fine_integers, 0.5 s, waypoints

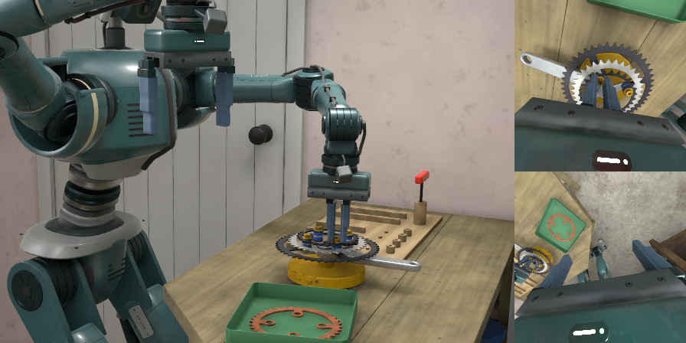R 435 -400 1205, 0 1 -100, -39 -92 0, 110. L 509 18 948, 0 0 -100, -98 -19 0, 12. Base. Camera 945 -1261 1339, -42 89 -20, 90 43 1
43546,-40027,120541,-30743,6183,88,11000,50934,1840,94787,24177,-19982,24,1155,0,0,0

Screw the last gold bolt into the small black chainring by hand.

43577,-39997,120566,-30747,6180,88,11000,50990,1893,94779,11293,-29367,-8,12,5,-2,-1
